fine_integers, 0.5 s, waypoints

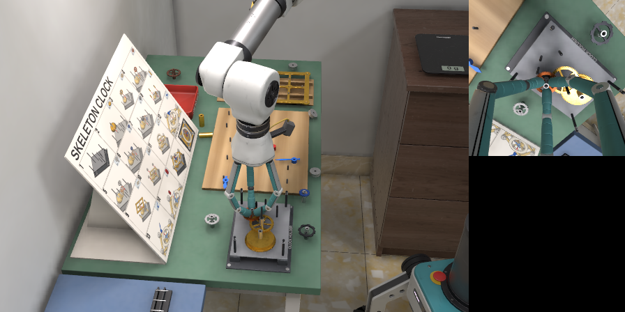R 618 58 57, 1 0 -100, 8 100 0, 7, tips 0 -11 199, 9 4 200, -8 5 200. Base. Camera 770 931 946, -10 -76 -65, -99 15 -2
61818,5755,5679,1325,31305,-54,714,0,-1118,19942,852,430,19956,-792,463,19978,0,0,0

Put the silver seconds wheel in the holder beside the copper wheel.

61761,5781,9388,1325,31306,-53,1641,0,-1418,19942,1269,692,19958,-1298,718,19985,-2,-5,0
